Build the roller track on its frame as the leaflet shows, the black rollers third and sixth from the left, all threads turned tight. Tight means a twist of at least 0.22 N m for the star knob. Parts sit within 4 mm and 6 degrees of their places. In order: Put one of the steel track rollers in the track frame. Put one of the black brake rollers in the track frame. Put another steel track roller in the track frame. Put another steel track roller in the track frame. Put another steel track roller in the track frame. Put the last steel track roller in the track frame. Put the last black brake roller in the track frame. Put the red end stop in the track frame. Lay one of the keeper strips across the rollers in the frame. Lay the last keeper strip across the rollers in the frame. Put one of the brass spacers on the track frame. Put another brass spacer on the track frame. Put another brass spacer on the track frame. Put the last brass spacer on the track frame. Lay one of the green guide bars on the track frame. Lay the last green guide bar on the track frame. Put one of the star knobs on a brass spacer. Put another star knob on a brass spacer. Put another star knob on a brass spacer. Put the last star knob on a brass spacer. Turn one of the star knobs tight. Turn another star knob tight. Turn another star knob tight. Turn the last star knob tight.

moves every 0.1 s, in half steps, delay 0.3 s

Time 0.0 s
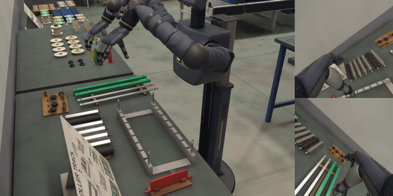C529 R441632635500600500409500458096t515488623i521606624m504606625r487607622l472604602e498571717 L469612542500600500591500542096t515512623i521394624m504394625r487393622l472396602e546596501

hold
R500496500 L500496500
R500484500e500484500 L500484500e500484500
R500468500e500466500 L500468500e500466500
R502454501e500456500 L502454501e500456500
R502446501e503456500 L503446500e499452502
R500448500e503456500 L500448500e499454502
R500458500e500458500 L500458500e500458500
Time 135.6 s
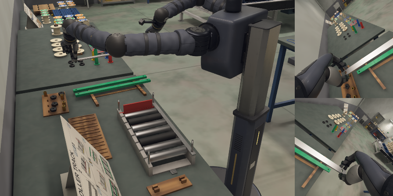C529 R509646657500600500461500592013t515531625i524559626m506560625r490542556l478542551e578585687 L411646615500600500539500408013t515468624i524440626m506440626r490458556l478459551e475599537

R500608506e504602501 L500608503
R500608503500498500500e510612495 L502606501502498501500
R502604501e512602489 L500602500
R502582501e512580486 L500582500
R502562501e512562489 L502562501
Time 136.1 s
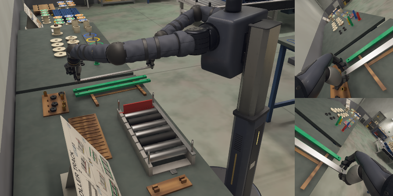C529 R509673658500600500461500592013t515531625i524559626m506560625r490542556l478542551e577607688 L411673615500600500539500408013t515468624i524440626m506440626r490458556l478459551e474607539

R502544501e508540491 L500542500
R502532501e508534491 L501532498
R501524498e509532492 L500524500
R501522498e508526494 L500522500
R500518500 L500518500
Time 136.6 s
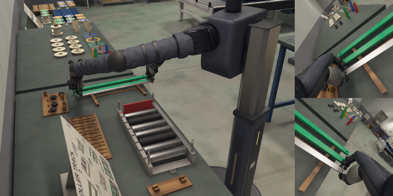C529 R509695658500600500460500592013t515531625i524559626m506560625r490542556l478542551e580629685 L411695615500600500540500408013t515468624i524440626m506440626r490458556l478459551e475618546

R500514500t500513496r500501500 L500514500
hold
R503504500
hold
hold
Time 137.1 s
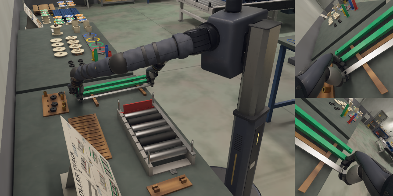C529 R509699658500600500460500592013t515531625i524559626m506559625r490542556l478542551e581633683 L411699615500600501540501408013t515469624i524440625m506440625r490458556l478459551e475620547

Rt500510497i499494498m500497498 L501504498t501491498i499504499m500504498r500499499
Rt500503499i500498499m500499499 Lt500497499i500501499m500501499r500499500
Rt500499500i500501500m500501500 Lt500501500i500499500m500499500r500501500
Rt500498500i500502500m500502500 Lt500502500i500498500m500498500r500501500
Rt500497500i500503500m500503500 Lt500503500i500497500m500497500
Rt500496500i500504500m500504500 Lt500504500i500496500m500496500
Rt500494500i499509500m500508501r500499502l500499504 Lt500505500i500493500m500492500r500501502l500501501
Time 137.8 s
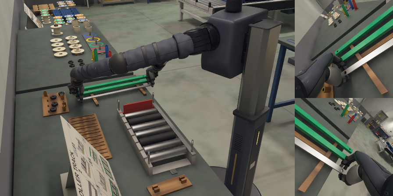C529 R509700658500600500460500592016t515529624i525560626m506560625r490543556l478542551e581633683 L411700615500600501540501408016t515470625i524439625m507439625r490458556l478459551e475620547

Rt500497500i499507500r500498506l500499503 Lt500503500m500494500r500501506l500502505
Rm500504500r500499504l501498506 Lr500501505l500501504
Rl500500503 Li500499500
R499496502r500500502l500500503 L500496500r500500502l501500502
R500482500i500499500l500500502 L500482500r500500502
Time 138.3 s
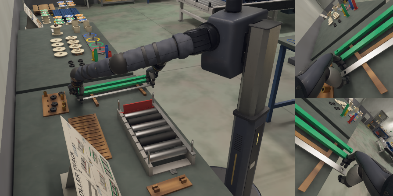C529 R509700658500600500460500592030t515524624i524569626m506569626r490541560l478540554e581633683 L411700615500600500540500408028t515475625i524432625m507431625r490460560l478460554e475621547

R500464500r500500502 L500464500r500500502
R500458500r500500502 L502456501r500500502l500500502
R503460500r500500502l501500501 L502460501r500500502
R502476501r500500502 L500476500r500500502l500500502
L500492500
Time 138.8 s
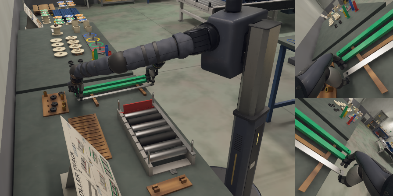C529 R509695658500600500460500592030t515524624i524569626m506569625r490541563l478540558e581631684 L411695615500600500540500408029t515475625i524431625m507431625r490460563l479460557e475618546

Rr500499501l500499501 Lr500500501
Rr500499501
R500502497 L500502500
R501516493 L501516498
R501532493 L501530496
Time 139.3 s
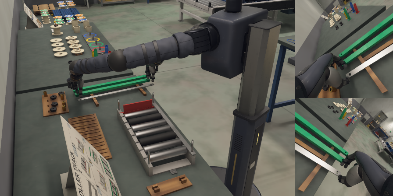C529 R509691658500600500460500592030t515524624i524568626m506569625r490541565l479539559e581629685 L411691615500600500540500408029t515475625i524431625m507431625r490460566l478461559e475616544

R500538494e508538485 L500538497
R500536497 L500536500
R500522500 L500522500
R502506501
hold
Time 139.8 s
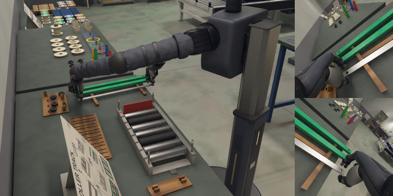C529 R509697657500600500460501592030t515524624i524568626m506569625r490540566l479539560e581634683 L411697615500600500540500408029t515475625i524431625m507431625r490460566l478461559e475619545

R501500498
hold
hold
Rt500505500i500493499m500495500 Lt500494500i500505500m500505500
hold
Rt500505500i500494500m500495500 Li500506500m500505500
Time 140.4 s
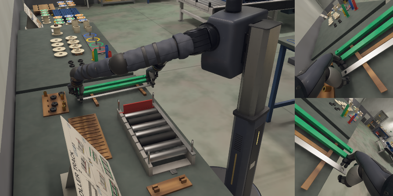C529 R509699657500600500460500592030t515524624i524568626m506569625r490540566l479539560e582636682 L411699615500600500540500408029t515475625i524431625m507431625r490460566l478461559e475621546

Rt500505500i500495500m500495500 Lt500495500i500506500m500505500
Rt500504500i500495500m500495500 Lt500495500i500506500m500505500
Rt500504500i500498500m500495500 Lt500495500i500502500m500505500
Rt500501500m500499500 Lt500497499i499502499m500501499
Rt501506498i499497499m500498499 Lt501492497i499504498m499503498r500500499l501500499
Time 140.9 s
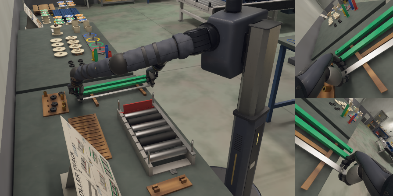C529 R509699657500600500460500592016t515530625i524561626m506562625r490540566l479539560e582636682 L411699615500600500540500408016t515469625i524438626m507437625r490460566l478461559e476620546

Rt501510497i499494498m500497498r500500497l501501498 Lt501488496i499507498m499505497r500500497l501500497
Rt501513496i499493497m499495497 Lt501488496
R502488501i499493498r500500497l501500497 L501488498r500500497
R502466501m500495498r500500497l501500497 L501466498r500500497l500500498e494474489
R500434500m500495498r500500497 L500432500l500500498
R500402500r500500497l500500498 L502400501r500500497l500500498
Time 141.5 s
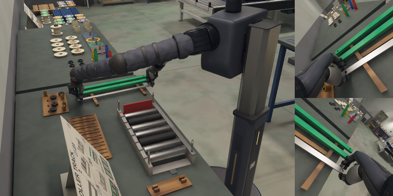C529 R509699657500600500460500592014t515531624i524560626m506560625r490540564l479539558e582636682 L411699615500600500540500408014t515467624i524439626m506439625r490460564l479460557e476621546

R503382500r500500497l500500498e490446518 L502382501r500500497l500499498
R503376500e486434517 L502376501
R500374500r500501498l500501498e481408515 L500374500r500499498l500499498
R500374500e481372515 L501374498
R500374500e488350511 L500374500e501474493
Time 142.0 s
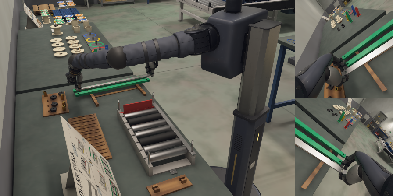C529 R509679657500600500460500592014t515532624i524560626m506560625r490540560l479539554e581628686 L411679615500600500540501408013t515467624i524439626m506439625r490460560l479460554e475610540

R500374500r499501499l500501498e498346499 L501374498r500499498l500499498e498458499
R500376500e506352487 L501376498
R503378500e514376483 L502378501
R503398500r500501499l500501499e517406483 L503398503i498507498r499498499
R502424501e512442486 L500424503
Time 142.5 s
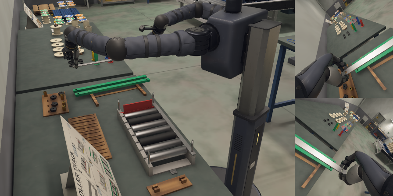C529 R509645657500600500460500592013t515532624i524560626m506560625r490541557l479541552e578594689 L411646615500600500540500408013t515467624i524439626m506439625r490459557l478459552e475598536

R499456502e505476494 L499456502
R499482502e501492498
hold
L501500498
hold
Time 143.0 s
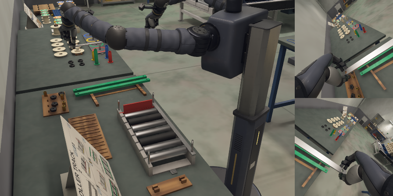C529 R509621657500600500460500592013t515532624i524560626m506560625r490542556l478542551e581572686 L411621615500600501540501408013t515467624i523439626m506439625r490457556l478458550e475589539

B500500503
B500500512
B500500525
L498500496 B500500538
R497498495 L498500493 B500500549
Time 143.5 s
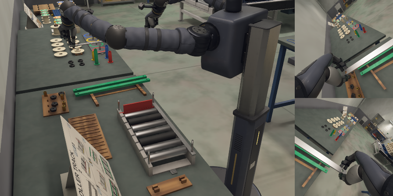C529 R509621656500600500460500592013t515532624i524560626m506560625r490542556l478542550e581572685 L411621614500600500540500408013t515467624i523439626m506439625r490457556l478458550e475589538

L499500492 B500500559
R501498496 B500500567
B500500572
R501498498 L501498498 B500500575
B500500575
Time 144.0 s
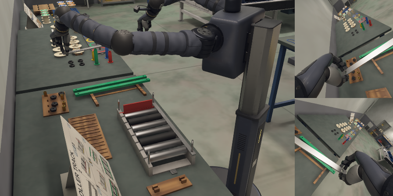C529 R498621640500600500447500585013t515532624i524560626m506560625r490542556l478542550e565572680 L408621584500600500553500415013t515467624i523439626m506439625r490457556l478458550e483589519

B500500574
Lt500489497 B500500571
B500500565
R503500503i498492497r500501500 B500500556
R502500504 L502498504 B500500546
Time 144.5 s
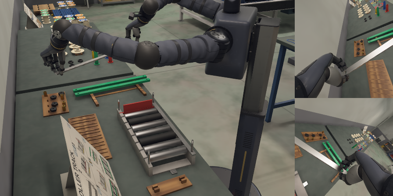C529 R486621607500600500425500567013t515532624i524560626m506560625r490542556l478542550e540572664 L415621528500600500575500433013t515467624i523439626m506439625r490457556l478458550e506589486

L500498506 B500500535
R500500506 B500500523
L498498506 B500500510
R500500506 L498498506
hold
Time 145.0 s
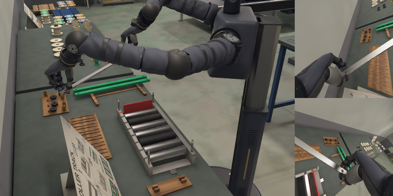C529 R484621583500600500414500551013t515532624i523560625m506560625r490543556l478542550e525572649 L430621491500600501586501450013t514468624i523439626m506439625r490457556l478458550e527589468

L500498503498500499500
hold
R501498498
hold
hold
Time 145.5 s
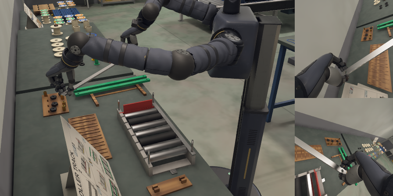C529 R484621581500600500413500549013t515532624i523560625m506560625r490543556l478542550e524572648 L431621489500600500587500451013t514468624i523439626m506439625r490457556l478458550e528589467

hold
R496518505500490500500 L527518487500490500500
R491538508500480500500 L558538473500480500500
R489550506500474500500 L580550466500474500500
R488554505500470500500 L590554464500470500500
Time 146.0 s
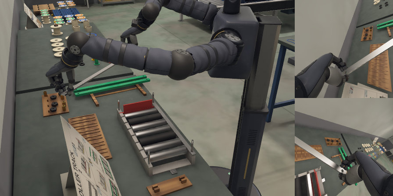C529 R484621581500600500413500549013t515532624i523560625m506560625r490543556l478542550e524572648 L431621489500600500587500451013t514468624i523439626m506439625r490457556l478458550e528589467

R483558504499468502500 L593558467500468500500
R482560503499468502500 L593560473500468500500
R480560498500468500500e497532521 L592560477500470500500
R478560494500468500500e498528517 L594560478501470498500
R479558490499468502500 L597558481501470498500
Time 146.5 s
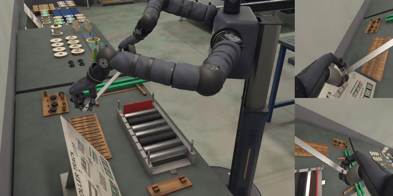C529 R480634582500600500404500526013t515531624i523560625m506560625r490543556l478542550e522580655 L452635480500600500597500474013t514468624i523439626m506439625r490457556l478458550e551597453

R479560487499470502500 L597558484501468498500e592522492
R479558484499470502500 L594558489500468500500e588520497
R479560482500468500500 L593560494498470499500e587518501
R480560477500468500500 L595562495500470497500
R481558473499470502500t500512497i500493498 L588558497501470498500
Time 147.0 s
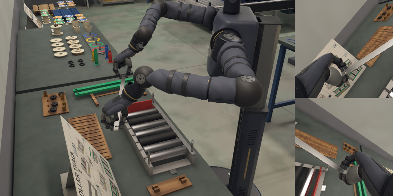C529 R474651580500600500400500497013t515531624i523560625m506560625r490543556l478542550e521590659 L478651474500600500600500504013t514468624i523439626m506439625r490457556l478458550e578603447

R486552477499476502500 L572554499501474498500
R490544484499482502500 L551544502500482500500
R494526492 L526526501
hold
R500500500500500500500 L500500500
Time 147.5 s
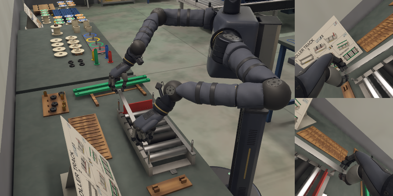C529 R469667574500600501405501469013t514531624i524560626m506560625r490543556l478542550e520600656 L501667473500600500595500531013t514468624i523439626m506439625r490457556l478458550e598606449

hold
hold
R498510499 L498514499e494508500
R495520496 L494526498
R497524497 L494528498
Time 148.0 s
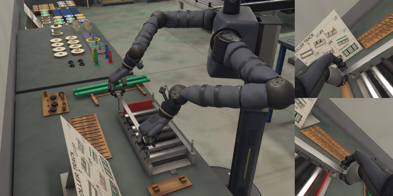C529 R468671573500600500406500466013t514531624i525560626m506560625r490543556l478542550e520603655 L504670473500600500594500534013t514468624i523439626m506439625r490457556l478458550e601606449

R498520499e500506494 L498522499
R500510500
R502502501
L502500501
hold
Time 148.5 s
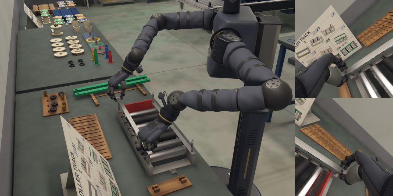C529 R467676572500600501406500466013t514531624i525560626m506560625r490543556l478542550e520605654 L503676473500600500594500534013t514468624i523439626m506439625r490457556l478458550e598607449

R500500500
R500506500 L502506501
R502514501 L502514501
R502516501 L500516500e497510500
R500514500 L500514500e497508500
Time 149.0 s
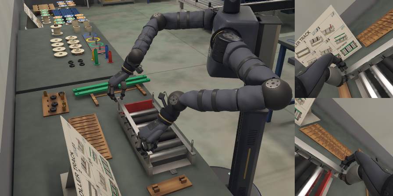C529 R468676573500600500406500466013t514531624i525560626m506560625r490543556l478542550e520605654 L504677473500600500594500534013t514468624i523439626m506439625r490457556l478458550e598606449

hold
Rt502512497m500496499
hold
hold
R500516500 L499516502
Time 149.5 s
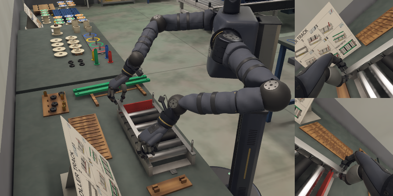C529 R468679573500600500406500466014t515531625i525560626m506560625r490543556l478542550e520608653 L504680473500600500594500534013t514468624i523439626m506439625r490457556l478458550e597607449

R497532500i498492497 L497532500
R497542500 L497540500t501489497i500508497m500504499
R498540499e501520490 L497540500
R500532500 L500532500e476494497
R503522500 L502520501e476486497
R502512501 L502510501e489490498
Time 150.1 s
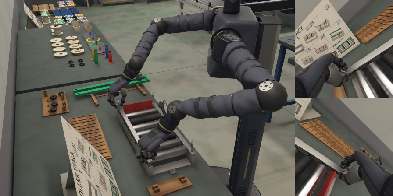C529 R467686573500600500406501466014t515531625i524560625m506560625r490543556l478542550e520612652 L503687473500600500594500534013t514468624i524440625m506439625r490457556l478458550e594607448

L502504501500500500500
L502500501
hold
Rt501509497i499494498 Lt501491498i499505499m500502499
Rt500503499i500498499m500499499 Lt500497500i500502500m500501500
Rt500499500i500501500m500501500 Lt500501500i500499500m500499500
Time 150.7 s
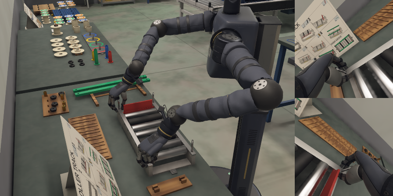C529 R467690573500600500406500466014t515531625i524560625m506560625r490543556l478542550e520614651 L503691473500600500594500534013t514468624i524440625m506439625r490457556l478458550e591606447

Rt500498500i500502500m500502500 Lt500502500i500498500m500498500
Rt500497500i500503500m500503500 Lt500503500i500497500m500497500
Rt500496500i500504500m500505500 Lt500504500i500496500m500496500
Rt500496500i500506500m500506500r500498503l500498504 L500500500t501504500i500495500m500495500r500502504l500502504
R500500500t500498500r500497504l500499503 Li499496500l500501503
Rr500498506l501498506 Lr500502507l501502506
Rl501499503 Lr500500504l501501503
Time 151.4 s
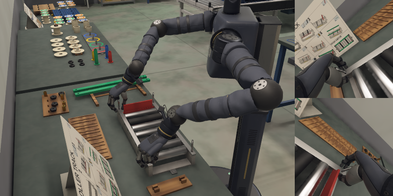C529 R467690573500600500406500466023t515527625i524564625m507565625r490543556l478542551e520614651 L503691473500600500594500534022t514473625i525436626m506435625r490457556l478458551e591606447

Rr500500503l500500502 Lr500500503l500500502
Rr500500502l500500502 Lr500500502l500500502
Rr500500502 Lr500500502
Rr500500502 Lr500500502
Rr500500502l500500502 Lr500500502l501500502
R500496500 L500498500
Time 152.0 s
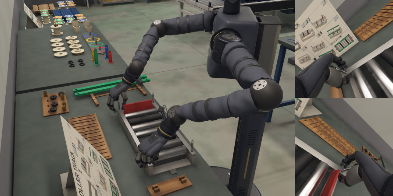C529 R467690573500600500406500466027t514525625i524568625m507568625r490540563l478540557e520614651 L503691473500600500594500534027t515474625i524432626m506432625r490459563l478460557e590606447

R500476500 L500486500r500501501
R502448501 L500470500
R502416501e497446516 L502452501
R502392501e497430516 L502438501
R500378500 L502430501
R500384500 L500432500
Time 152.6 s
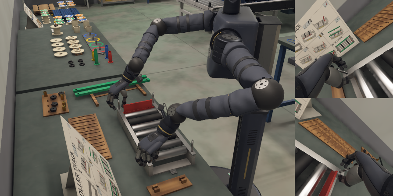C529 R467685572500600500406500466027t514525625i524568625m507568625r490540566l478540559e520611652 L503688473500600500594500534027t515474625i524432626m506432625r490460566l479461559e592605448

R500408500 L500448500
R500438500e503462503 L500466500
R500470500 L500482500e503502503
hold
hold
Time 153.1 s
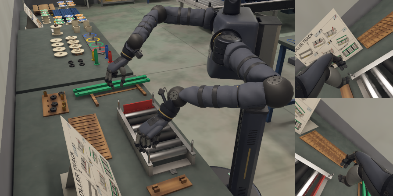C529 R467656573500600500406500466027t514525625i524568625m507568625r490540566l478540559e520595656 L504671473500600500594500534027t515474625i524432626m506432625r490460566l479461559e599604449

hold
B500500501
L500500500 B503500507
R500498500 B507500518
B512500531
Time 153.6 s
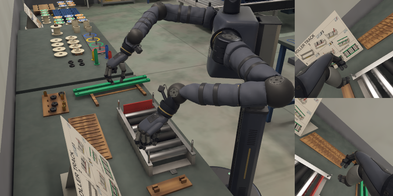C529 R467652573500600500406500466027t514525625i524568625m507568625r490540566l478540559e520592656 L503669473500600500594500534027t515474625i524432626m506432625r490460566l479461559e599604449

R497502497 B517501544
L500502497 B522501555
R498502496 B526501562
L501500498500498500500 B528502568
B530502575
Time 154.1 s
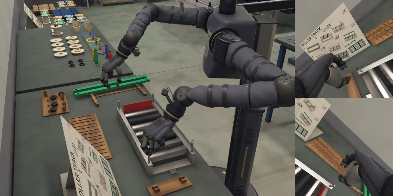C529 R463652558500600500410500456027t514525625i524568625m507568625r490540566l478540559e509592649 L510669463500600500590500544027t515474625i524432626m506432625r490460566l479461559e606604449

B530502576
B530502575
B529502573
B528502567
R502498501 B525502560
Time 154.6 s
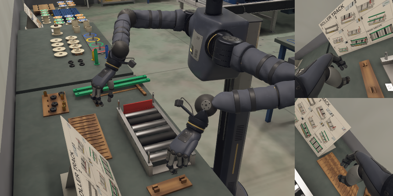C529 R459652520500600500425500433027t514525625i524568625m507568625r490540566l478540559e480592621 L530669441500600500574500567027t515474625i524432626m506432625r490460566l479461559e626604454

B521501551
B516501540
L500498503 B512501529
R502498504 B507500517
R498498506 L496498502500502500500
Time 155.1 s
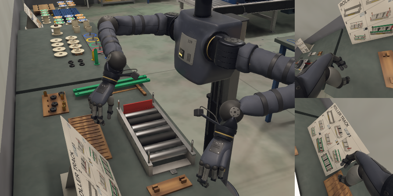C529 R464652489500600501443501418027t514525625i524568625m507568625r490540566l478540559e460592589 L550669428500600500557500582027t515474625i524432626m506432625r490460566l479461559e642604463

hold
L500498503
hold
hold
hold
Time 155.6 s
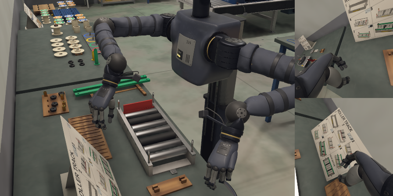C529 R465652484500600500446500416027t514525625i524568625m507568625r490540566l478540559e457592582 L554669426500600500554500584027t515474625i524432626m506432625r490460566l479461559e645604465

L500500500
hold
R500500500
hold
R494502510500502500500 L494492500500506500500
R482504530500506500500 L482476500500518500500
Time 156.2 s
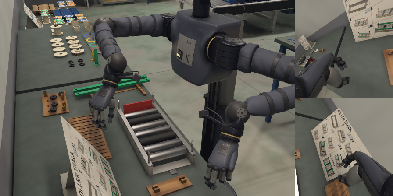C529 R465652484500600500446500416027t514525625i524568625m507568625r490540566l478540559e457592582 L554669426500600500554500584027t515474625i524432626m506432625r490460566l479461559e645604465

R466506558500512500500 L465460501500534500500
R448510587500518500500e472498574 L443446501500554500500
R436514603500522500500e471498594 L428438501500566500500
R431516609500524500500e476500601 L423434499500572500500
R431516612500526500500e483502602 L432440499500566500500
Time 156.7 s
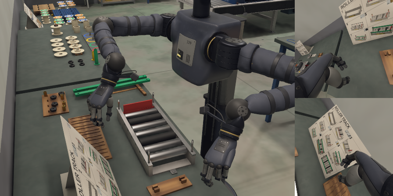C529 R461653490500600500442500418027t514525625i524568625m507568625r490540566l478540559e454592587 L551664426500600500565500576027t515474625i524432626m506432625r490460566l479461559e644603464

R432516611501526498500e490504600 L448454499500550500500
R432516611501524498500e497504598 L467472501502532501500
R432514611500524500500e502506600 L487486502500516503500
R432514614502524501500e509506596 L499496502499504502500
R432514614502524501500e515508593
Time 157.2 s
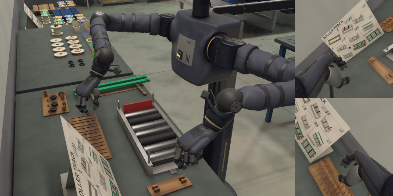C529 R443657519500600500425500434027t514525625i524568625m507568625r490540566l478540559e448593614 L533649425501600500596499528027t515474625i524432626m506432625r490460566l479461559e632602453

R432514611500524500500e520510589
R431516609501526498500e524508585
R429516611501526498500e526508573
R431514609500524500500e529506570
R434516612502524501500
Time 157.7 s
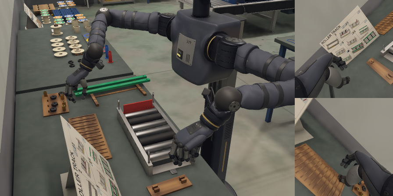C529 R424661549500600500412500452027t514525625i524568625m507568625r490540566l478540559e451595641 L531647426500600500598500521027t515474625i524432626m506432625r490460566l479461559e631602452

R432516614502524501500
R432520611500524500500
R435534605500524500500e522510535
R444556592500522500500e511514521
R456582568502516501500e503526503
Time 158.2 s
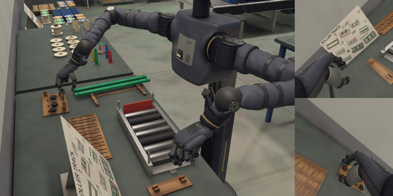C529 R405665580500600500403500474027t514525625i524568625m507568625r490540566l478540559e459597659 L531647426500600500598500521027t515474625i524432626m506432625r490460566l479461559e631602452

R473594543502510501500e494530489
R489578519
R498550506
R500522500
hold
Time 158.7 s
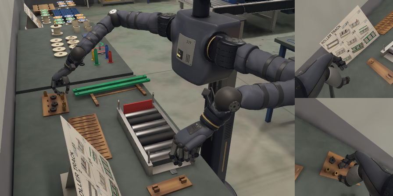C529 R392683601500600500400500491027t514525625i524568625m507568625r490540566l478540559e461603663 L531647426500600500598500521027t515474625i524432626m506432625r490460566l479461559e631602452

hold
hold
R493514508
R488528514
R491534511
